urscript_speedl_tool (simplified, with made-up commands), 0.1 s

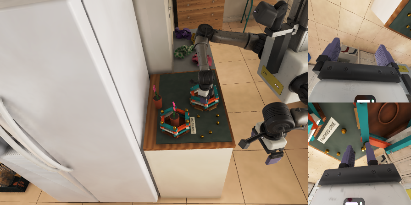R 175 907 862, 0 100 0, 55 0 84, 31. L 295 688 380, 0 100 0, -15 0 99, 94. Base. Camera 1036, -11 71 69, 99 15 0

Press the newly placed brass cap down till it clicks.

right: speedl(in_tool([0.000, 0.000, 0.037, 0.00, 0.00, 0.00]), a=5)
right: rq_move(172)
left: speedl(in_tool([0.000, 0.000, 0.000, 0.00, 0.00, 0.00]), a=5)
left: rq_move(0)
set_base([0.000, 0.000, 0.00])
